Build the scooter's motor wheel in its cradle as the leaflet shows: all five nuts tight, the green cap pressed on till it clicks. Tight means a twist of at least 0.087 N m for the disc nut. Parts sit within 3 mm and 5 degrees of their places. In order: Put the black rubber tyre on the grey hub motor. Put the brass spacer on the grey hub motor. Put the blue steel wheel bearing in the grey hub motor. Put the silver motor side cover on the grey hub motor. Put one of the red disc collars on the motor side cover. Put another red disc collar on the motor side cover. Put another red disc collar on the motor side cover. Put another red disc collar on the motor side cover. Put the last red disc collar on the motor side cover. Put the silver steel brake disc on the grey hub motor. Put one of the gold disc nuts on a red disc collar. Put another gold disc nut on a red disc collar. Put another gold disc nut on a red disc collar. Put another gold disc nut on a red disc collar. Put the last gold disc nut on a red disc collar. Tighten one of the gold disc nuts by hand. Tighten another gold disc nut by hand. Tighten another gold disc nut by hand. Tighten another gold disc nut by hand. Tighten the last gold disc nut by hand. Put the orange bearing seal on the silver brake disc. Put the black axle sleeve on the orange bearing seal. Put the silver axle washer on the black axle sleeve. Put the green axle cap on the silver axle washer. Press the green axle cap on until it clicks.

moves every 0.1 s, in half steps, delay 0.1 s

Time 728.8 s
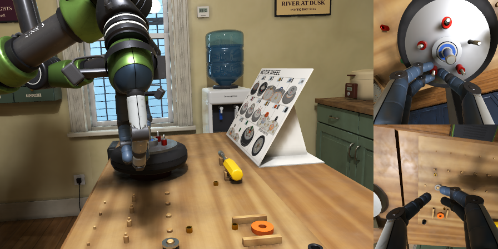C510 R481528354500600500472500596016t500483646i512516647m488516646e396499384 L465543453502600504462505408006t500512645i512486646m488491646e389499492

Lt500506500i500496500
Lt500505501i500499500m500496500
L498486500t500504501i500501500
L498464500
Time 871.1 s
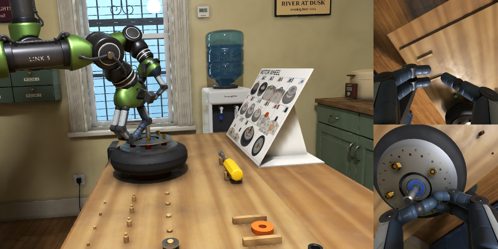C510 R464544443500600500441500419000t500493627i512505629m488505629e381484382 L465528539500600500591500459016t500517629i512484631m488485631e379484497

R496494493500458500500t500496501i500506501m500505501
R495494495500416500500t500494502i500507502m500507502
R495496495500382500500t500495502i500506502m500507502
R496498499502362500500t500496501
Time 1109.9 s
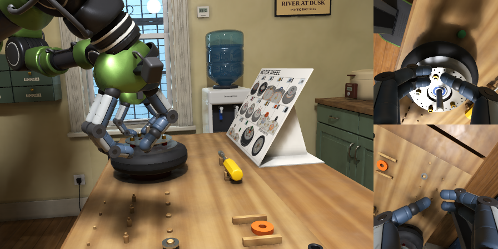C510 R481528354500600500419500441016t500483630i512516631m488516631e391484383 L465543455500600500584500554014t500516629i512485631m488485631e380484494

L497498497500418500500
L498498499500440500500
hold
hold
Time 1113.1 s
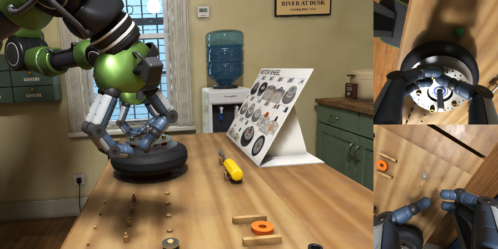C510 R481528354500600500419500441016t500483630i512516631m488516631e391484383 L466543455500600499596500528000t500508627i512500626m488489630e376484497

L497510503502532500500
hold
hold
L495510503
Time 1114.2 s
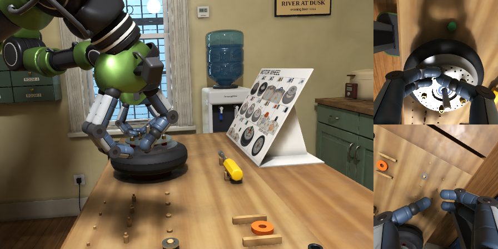C510 R481528354500600500419500441016t500483630i512516631m488516631e391484383 L466543455500600500599500515001t500510626i512498626m488487631e375484498

L496496501t500507503i500489503m500498500
Li500491503
Lt500502501i500494502m500501500
hold
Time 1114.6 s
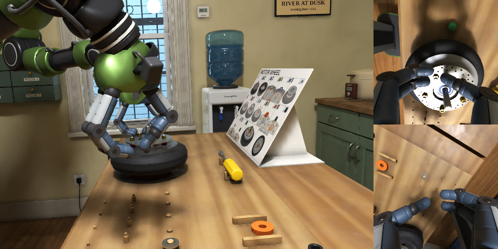C510 R481528354500600500419500441016t500483630i512516631m488516631e391484383 L466543455500600500599500514014t500517629i512487629m488485631e374484498

Li500498501
hold
L498498500500496500500
L498498500500478500500
L496498501500456500500
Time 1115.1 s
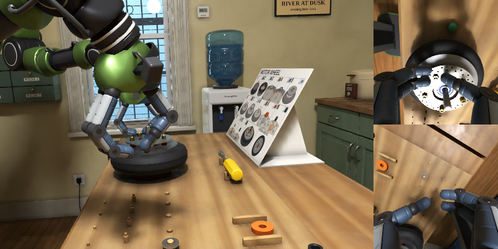C510 R481528354500600500419500441016t500483630i512516631m488516631e391484383 L466543455500600500598500517014t500517629i512485630m488485631e375484498

L496500499500440500500
L496500499500434500500
L495500497500432500500
L496498499500434500500
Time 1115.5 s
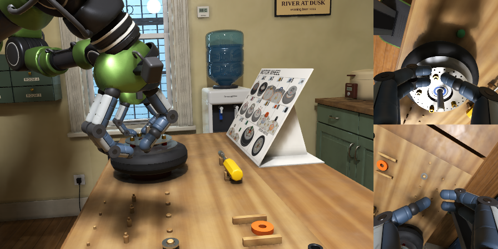C510 R481528354500600500419500441016t500483630i512516631m488516631e391484383 L465543455500600500587500550014t500517629i512485630m488485631e379484495

L496498501500452500500
hold
hold
hold
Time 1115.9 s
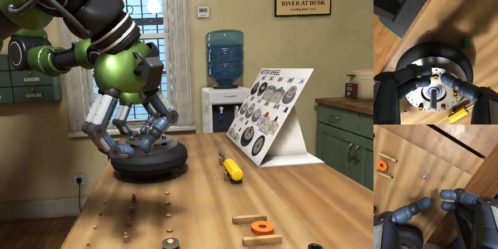C510 R481528354500600500419500441016t500483630i512516631m488516631e391484383 L465543455500600500574500567014t500517629i512485630m488485631e381484493

hold
Lt500496500i500504500m500504500
Li500505500m500505500
Lt500496501m500505500
Lt500496501i500505500m500505500
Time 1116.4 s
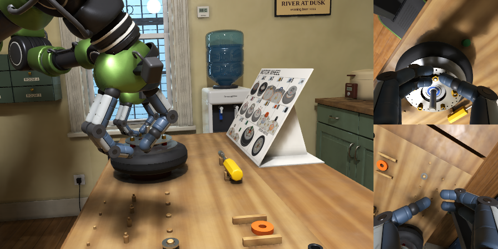C510 R481528354500600500419500441016t500483630i512516631m488516631e391484384 L465543455500600500574500567007t500513629i512489630m488489631e381484493

Lt500495500i500505500m500501500
Lt500499499i500505500
Lt500497498i500501499m500503498
Lt500491493i500505496m500509495
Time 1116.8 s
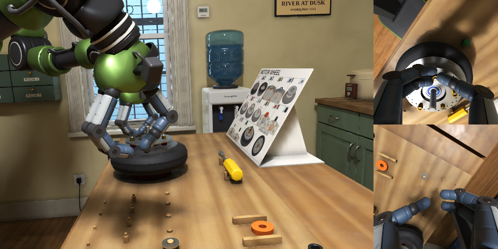C510 R481528354500600500419500441016t500483630i512516631m488516631e391484383 L465543455500600500574500567002t500511629i512494630m488489631e381484493

Lt500485489i500509493m500514492
Lt500486490i500510494m500515491
Lm500516490
L498500500m500517490
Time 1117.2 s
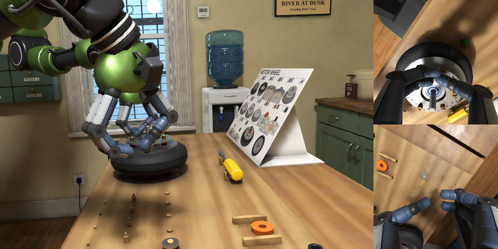C510 R481528354500600500419500441016t500483630i512516631m488516631e391484383 L465543455500600500574500567000t500508627i512500626m488489631e381484493

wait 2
L498504500
L498506500
L498510500
L498512500500502500500
L500514500500524500500
L500512502500548500500t500487492m500518489
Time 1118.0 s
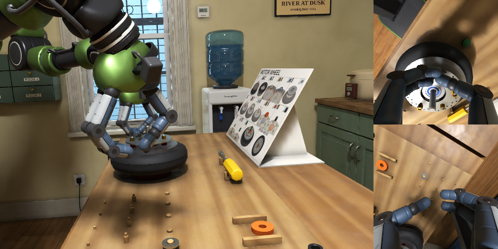C510 R481528354500600500419500441016t500483630i512516631m488516631e391484383 L465543455500600500575500566000t500507627i512500626m488489631e381484493

L500512502500566500500
L500512502502574500500
L500510502502578500500t500488494m500519488
L500510502502578500500
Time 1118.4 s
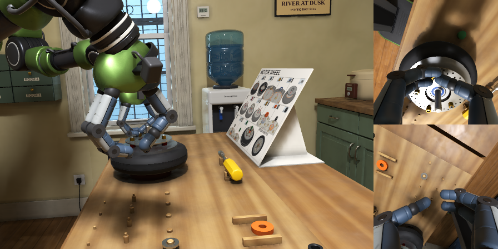C510 R481528354500600500419500441016t500483630i512516631m488516631e391484383 L466543455500600499593500537000t500507627i512500626m488489631e377484496

L500510502502580500500
L500510502500576500500
L500510502500556500500
hold
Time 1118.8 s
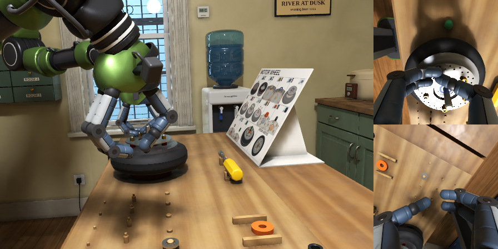C510 R481528353500600500419500441016t500483630i512516631m488516631e391484383 L467543455500600500600500495000t500507627i512500626m488489631e374484498

L497510505
Lm500520487
hold
L495510505502500500500
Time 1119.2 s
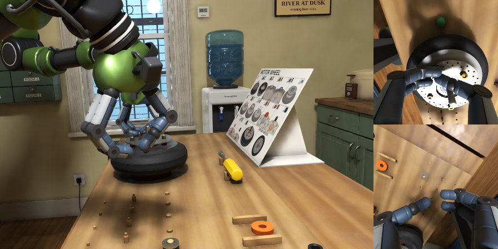C510 R481528353500600500419500441016t500483630i512516631m488516631e391484383 L467543455500600499599500487000t500506627i512500626m488489631e373484498

Lt500490495m500520486
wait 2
L495508505t500495498i500502499m500511494
L495506505t500499500i500501500m500501500
L495502505t500502500i500499500m500499500
L495500505t500503500i500497500m500497500
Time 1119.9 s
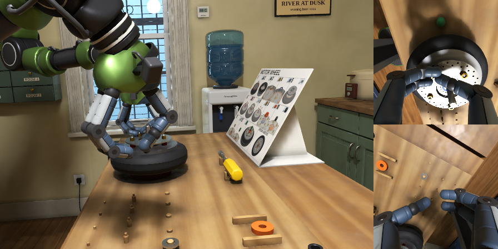C510 R481528353500600500419500441016t500483630i512516631m488516631e391484383 L467543455500600500599500487000t500507627i512499627m488488632e373484498

L495498505t500504500i500496500m500496500
Lt500506501i500490501m500494499
Lt500508502i500489502m500496499
Lt500505502i500491503m500500499
